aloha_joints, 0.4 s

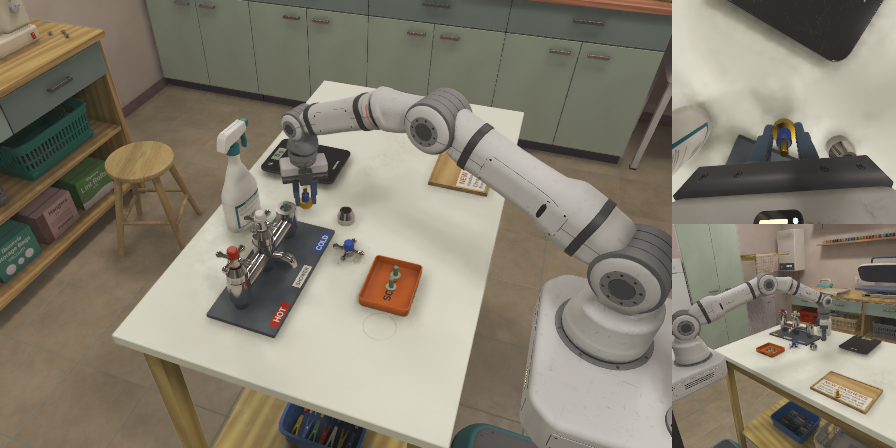R joints 19 66 50 0 63 -141, 750 -239 39, 0 0 -100, -85 -53 0, 30. Torso joints 580. Base. Camera 279 728 900, 28 -70 -66, -93 -36 -1
[0.334, 1.157, 0.881, 0.002, 1.102, -2.468, 0.27, 0.580, 0.000, 0.000, 0.000]

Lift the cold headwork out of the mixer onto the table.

[0.333, 1.176, 0.889, -0.004, 1.069, -2.455, 0.19, 0.580, 0.000, 0.000, 0.000]
